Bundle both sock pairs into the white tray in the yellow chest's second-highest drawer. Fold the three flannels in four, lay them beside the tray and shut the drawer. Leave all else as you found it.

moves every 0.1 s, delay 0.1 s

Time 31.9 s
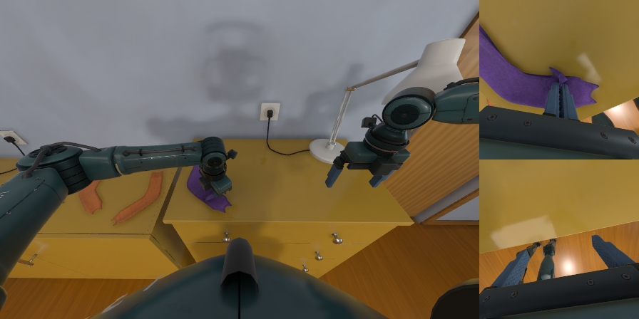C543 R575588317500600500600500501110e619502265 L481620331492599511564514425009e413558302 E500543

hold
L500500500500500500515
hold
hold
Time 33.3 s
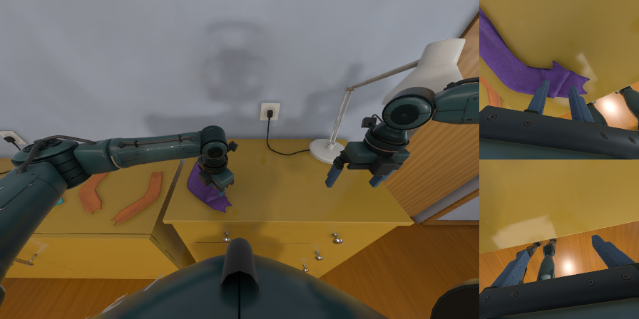C543 R575588317500600500600500501110e620502265 L482611329492599510569513429040e413555303 E500543

L499491500499483497505
L498491500498483498500
L499491500498483498506
L500491501499484498500
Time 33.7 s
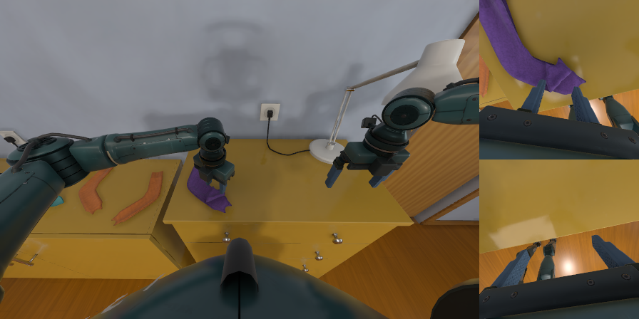C543 R575588317500600500600500501110e620502265 L482607329494600507585509449051e413554303 E500543

L499491501499484498506
L499491501498483497500
L499491500498483497505
L499491500499483498500
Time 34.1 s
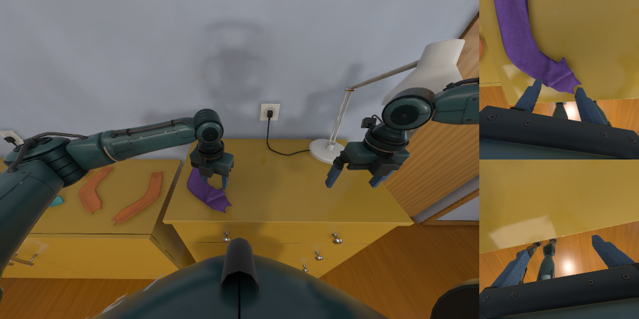C543 R575588317500600500600500501110e620502265 L481603330497600503596504471063e412554303 E500543

L500491501499484498506
L500491501499484498500
L499491501498484498500
L499494500499490498500
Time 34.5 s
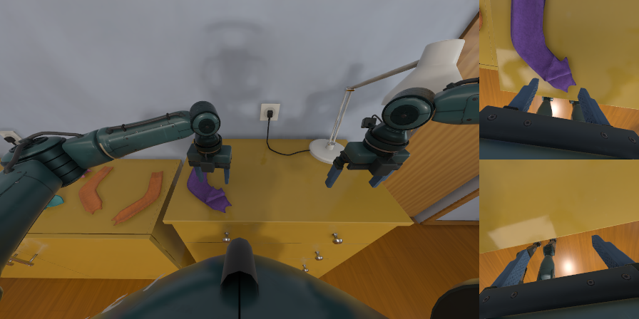C543 R575588317500600500600500501110e620502265 L481599330499600501600501495070e411553302 E500543

hold
L500500500500500500500
hold
L500501500500501500500
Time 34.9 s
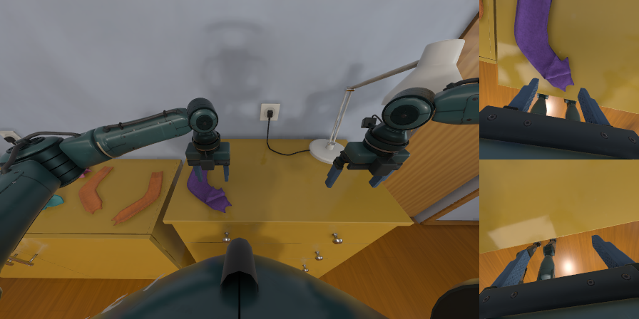C543 R575588317500600500600500501110e620502265 L481598330500600500600500501070e411553302 E500543

L500506499500507500500
L499511499500513500497
L498513499500517500500
L498513499500517500500e498501499
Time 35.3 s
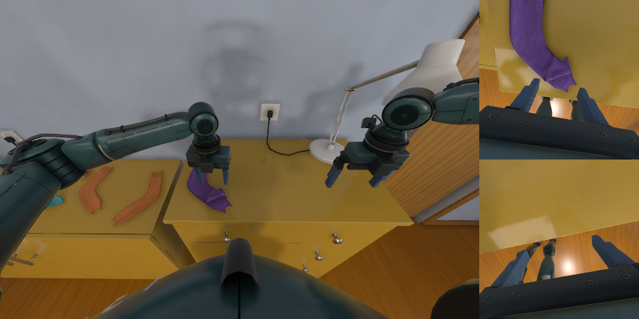C543 R575588317500600500600500501110e620502265 L481601330500600500599500488067e411554302 E500543

L499513499500517500500
L499512499500517500500
L498513498500517500500
L498513499500517500497
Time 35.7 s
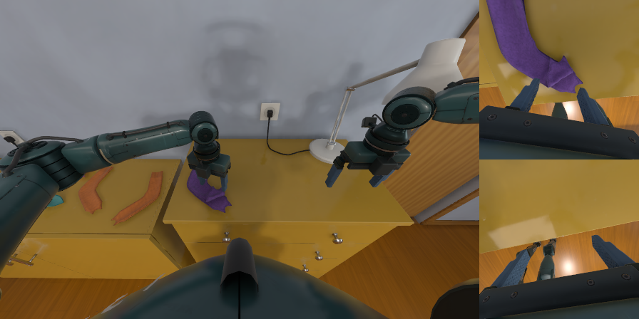C543 R575588317500600500600500501110e619502264 L480606329500600500593500464067e410555301 E500543

L499512499500517500500
L498513499500516500500
L498513499500516500500
L499513499500516500500
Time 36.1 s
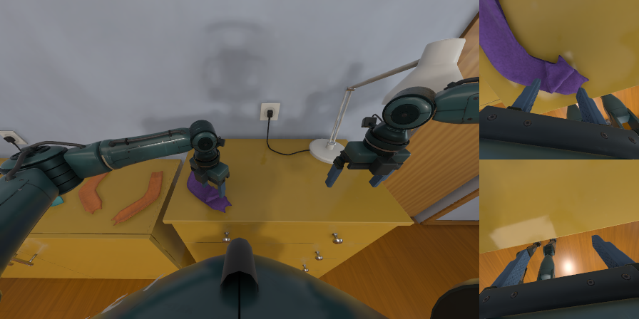C543 R575588317500600500600500501110e619502264 L479612329500600500581500442064e409557300 E500543

L499513499500510500500
L500514500
L500514500
L500513500
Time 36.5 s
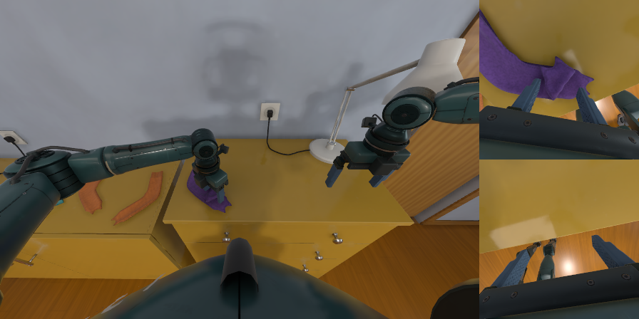C543 R575588317500600500600500501110e620502265 L479618329500600500574500432064e409559300 E500543

L500509500
hold
hold
hold
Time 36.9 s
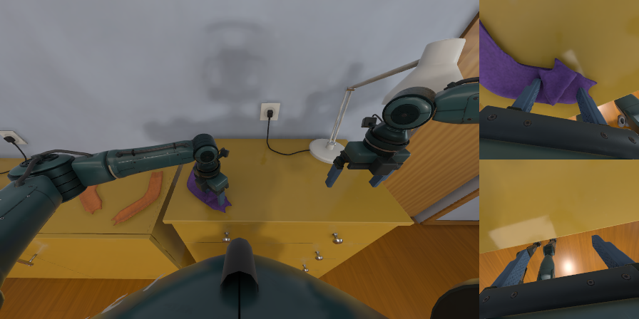C543 R575588317500600500600500501110e620502265 L479621329500600500574500433064e409561299 E500543

hold
L500502500
L500503500
L500504500
L499504500
L499504500
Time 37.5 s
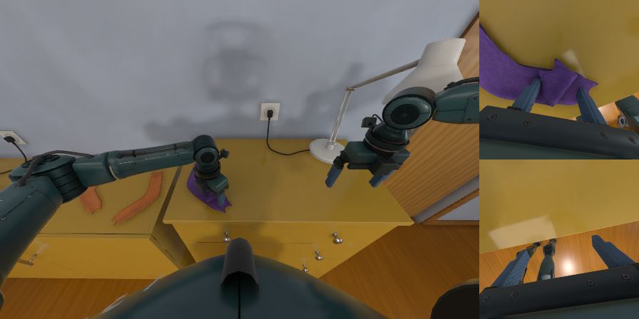C543 R575588317500600500600500501110e620502265 L479622329500600500574500433064e409562299 E500543

L500503500500500501490
hold
hold
L500503499
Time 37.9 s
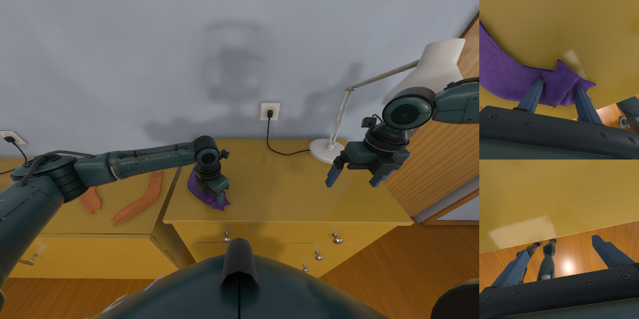C543 R575588317500600500600500501110e620502265 L479622329499600500574501433054e410562299 E500543

L500503499500500499489
hold
hold
hold
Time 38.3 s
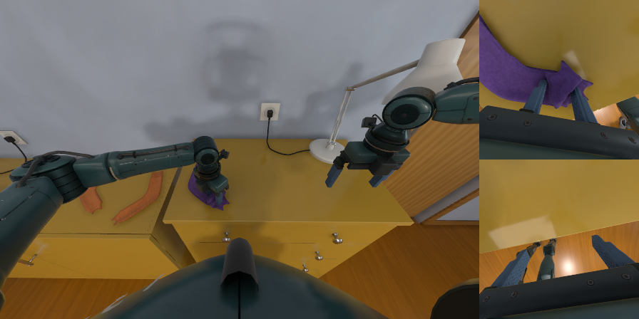C543 R575588317500600500600500501110e620502265 L479622329500600501574501433043e409562299 E500543

L500503499499501500489
hold
hold
L500503499499500499497
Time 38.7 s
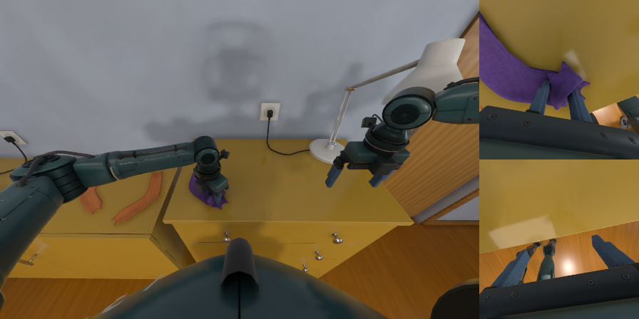C543 R575588317500600500600500501110e620502265 L479622329499600501573501432032e409562299 E500543

hold
hold
L500504499499500500490
L500503499499500500490
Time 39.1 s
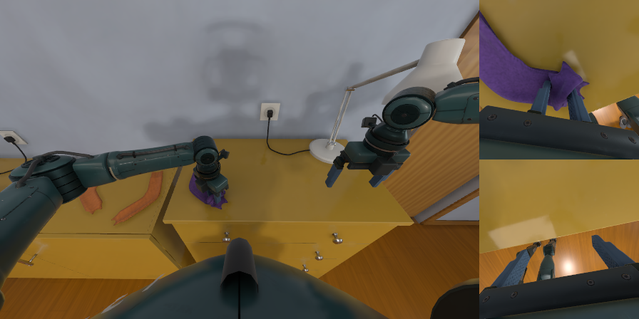C543 R575588317500600500600500501110e620502265 L479622329500600501573501432025e409562299 E500543

hold
hold
L500504499500500500490
hold
L500503499
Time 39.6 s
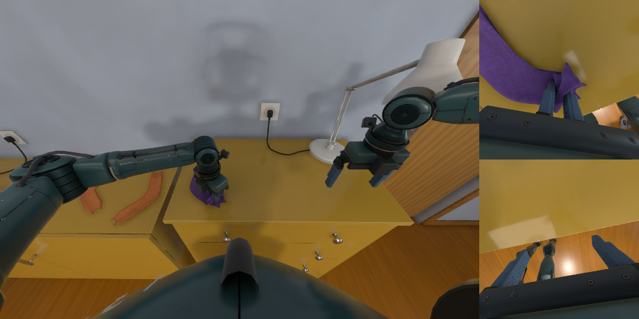C543 R575588317500600500600500501110e620502265 L479622329499600501574501432011e409562299 E500543

hold
L500503499499500500495
L500504499499500500495
hold
